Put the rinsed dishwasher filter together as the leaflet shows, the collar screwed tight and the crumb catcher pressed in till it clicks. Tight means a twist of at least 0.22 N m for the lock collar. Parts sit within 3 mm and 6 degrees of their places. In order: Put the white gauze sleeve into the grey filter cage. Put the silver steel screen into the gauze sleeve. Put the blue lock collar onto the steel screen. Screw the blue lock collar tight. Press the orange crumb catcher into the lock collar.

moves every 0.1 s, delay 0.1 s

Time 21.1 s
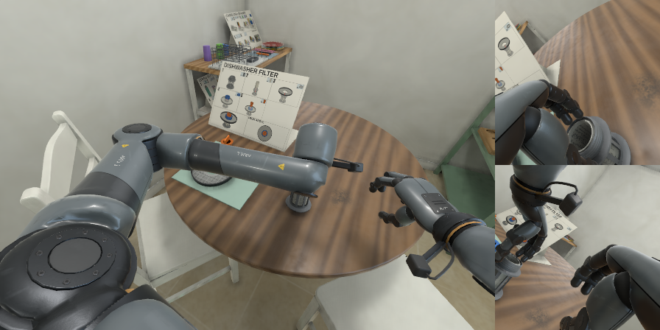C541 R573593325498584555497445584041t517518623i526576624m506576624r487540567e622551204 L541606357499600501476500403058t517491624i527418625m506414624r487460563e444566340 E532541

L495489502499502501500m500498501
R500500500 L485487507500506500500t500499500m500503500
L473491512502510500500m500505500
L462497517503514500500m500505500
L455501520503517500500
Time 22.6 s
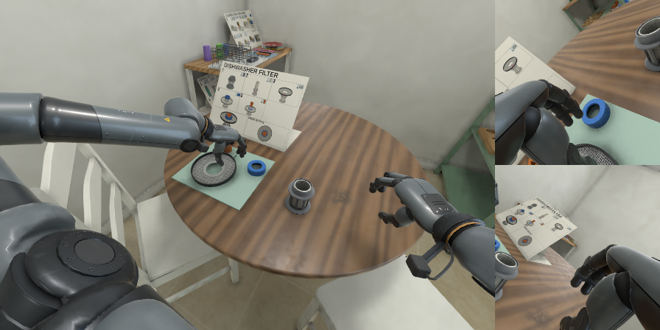C541 R573593325498584555497445584041t517518623i526576624m506576624r487540567e622551204 L484605384507599513417513446055t517489624i527417625m506417625r487460566e400531307 E532541

L466502515502513498500
L463502516502515498500
L459503518501517498500
L459503520501517497500
L461503519501516497500
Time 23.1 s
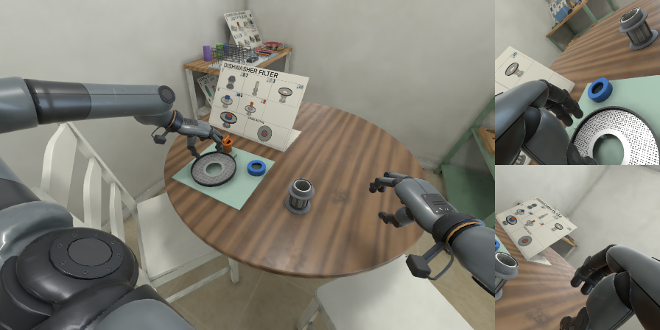C541 R573593325498584555497445584041t517518623i526576624m506576624r487540567e622551204 L463607394514598514406517470055t517489624i527417625m506417625r487460566e400531307 E532541

L467503515501514498500
L477502510501510499500
L487501506501505499500
L495501502500502500500
hold
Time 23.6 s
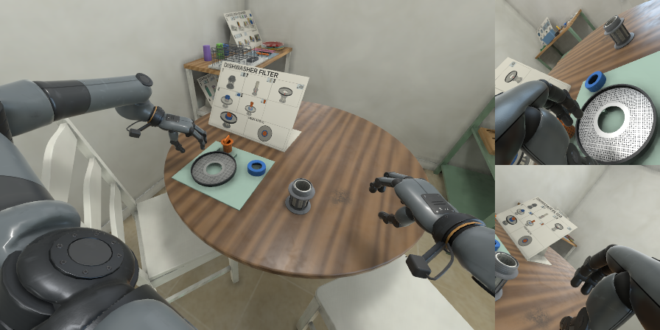C541 R573593325498584555497445584041t517518623i526576624m506576624r487540567e622551204 L451608400520597513403521488055t517489624i527417625m506417625r487460566e402537313 E532541

hold
hold
Lt500501500i500499501m500502499
Lt500506500i501493501m500514494
Lt500515500i501485501m500532477
Lt500520499i502482499m500535460
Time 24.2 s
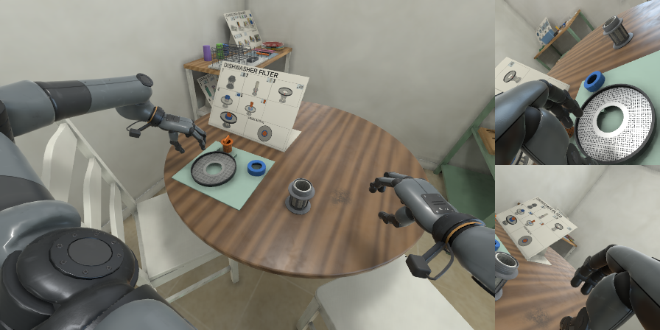C541 R573593325498584555497445584041t517518623i526576624m506576624r487540567e622551204 L450608400519597512403521488056t517493624i527413626m506427621r487460566e402537313 E532541

Lt500517498i501485498m500522459
hold
hold
Lm500500497
Li500501500
L500501500t500495502i499506501
